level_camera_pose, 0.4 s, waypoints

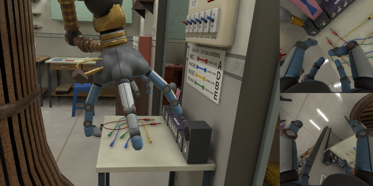R -7 201 488, 25 97 3, -10 0 100, 195, tips 0 -110 179, 109 0 179, 0 109 179, -109 0 179. L 7 320 1123, 48 87 10, 21 0 -98, 23, tips 0 21 163, 55 0 186, 0 -21 163, -63 0 186. Base. Camera 1248, 1 26 96, 100 -4 0
R498550372525597503490500600195t500500500i500500500m500500500r500500500 L502580531548587510521500402023t500500500i500500500m500500500r500500500 B500500500

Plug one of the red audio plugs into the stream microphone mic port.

L502583530549587508520497402023i475500495r507500497
